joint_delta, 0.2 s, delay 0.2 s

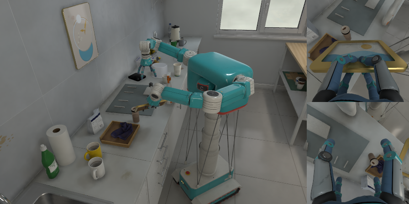R joints 85 81 -57 113 110 -103 20, 390 -322 1171, 0 0 -100, 82 57 0, 126, tips 0 -73 123, 73 0 123, 0 72 123, -73 0 123. L joints 91 37 -75 76 -54 63 -95, 505 -11 1113, -11 -63 -77, -79 -41 45, 9, tips 0 12 121, 12 0 121, 0 -10 121, -10 0 121. Torso joints 499. Base. Camera 989 1056 1852, -36 -77 -53, -89 45 -5

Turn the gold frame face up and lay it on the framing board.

Rt500501501i501500501m500500500r500500500 L499502502501502499499491t499477483i465499468m497535466r534499471 B501503472
